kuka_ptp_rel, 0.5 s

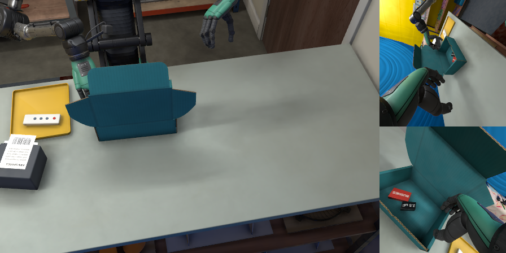R joints 47 27 -40 108 31 -85 36, 533 -60 909, -1 6 -100, 98 21 0, 54, tips 15 12 125, 21 81 126, 4 81 125, -13 81 121, -27 84 109. L joints 9 64 17 121 90 -74 -65, 461 325 1012, 53 11 -84, -19 98 1, 54, tips 15 -12 125, 21 -82 125, 4 -82 125, -13 -83 122, -28 -85 109. Torso joints 240. Base. Camera 1354 63 1885, -56 11 -82, 18 98 1

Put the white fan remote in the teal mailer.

R: PTP_REL {A1 -7.95, A2 11.74, A3 10.35, A4 6.16, A5 0.87, A6 -1.39, A7 6.25}
R: GRIP(53.7)
